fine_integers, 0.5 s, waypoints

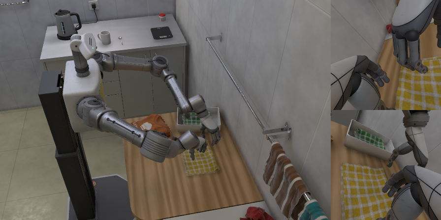R 581 -240 101, 0 0 -100, 70 72 0, 55, tips 13 15 134, 25 87 135, 7 86 135, -11 87 132. L 677 -153 101, 0 0 -100, -57 82 0, 55, tips 13 -15 134, 25 -86 136, 7 -86 135, -12 -86 132. Base. Camera 237 -1408 1400, 12 76 -63, 98 -18 -3
58076,-24038,10142,11774,29105,-3,5502,1273,1512,13432,2512,8662,13486,662,8607,13538,-1107,8678,13152,67661,-15302,10075,-9431,29944,-7,5504,1278,-1515,13388,2480,-8640,13560,679,-8640,13526,-1174,-8614,13171,0,0,0

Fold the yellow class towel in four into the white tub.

54872,-18567,7182,5843,30832,8,5548,1290,1458,13416,2524,8638,13515,655,8532,13534,-1104,8689,13151,68224,-18968,7170,-2648,31301,22,5514,1290,-1458,13371,2499,-8672,13551,676,-8649,13524,-1171,-8632,13173,1,5,4
